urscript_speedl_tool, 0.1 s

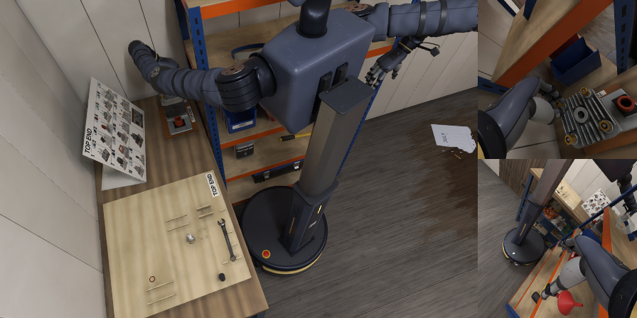R 569 893 964, 0 100 0, -88 0 -47, 96, tips 15 -12 123, 21 106 124, 4 106 125, -13 107 122, -28 104 102. L -332 949 1060, -1 100 0, -93 0 -37, 3, tips 16 -36 124, 24 -55 125, 5 -53 124, -10 -41 57, -22 -41 52. Base. Camera 1135, -3 83 55, 100 4 0

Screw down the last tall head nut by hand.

speedl(in_tool([0.000, 0.000, 0.000, 0.00, 0.00, 0.00]), a=5) # right
rq_move(0) # right
set_thumb([0.000, 0.000, 0.000]) # right
set_index([0.000, 0.000, 0.000]) # right
set_middle([0.000, 0.000, 0.000]) # right
set_ring([0.000, 0.000, 0.000]) # right
set_little([0.000, 0.000, 0.000]) # right
speedl(in_tool([0.003, -0.002, -0.001, -0.01, 0.00, -0.04]), a=5) # left
rq_move(251) # left
set_thumb([0.000, 0.051, 0.015]) # left
set_index([0.005, -0.034, 0.010]) # left
set_middle([-0.001, -0.020, 0.010]) # left
set_ring([0.000, 0.000, 0.000]) # left
set_little([0.000, 0.000, 0.000]) # left
set_base([0.000, 0.000, 0.00])
